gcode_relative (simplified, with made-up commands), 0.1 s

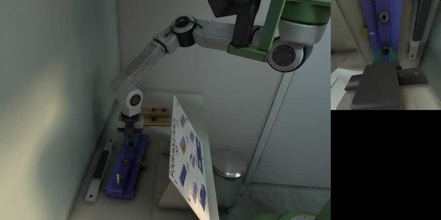R 766 251 84, 0 0 -100, 86 51 0, 22. Base. Camera 303 832 769, 39 -72 -57, -86 -51 5

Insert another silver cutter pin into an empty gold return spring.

G91 G1 X1.0 Y-2.6 Z16.0
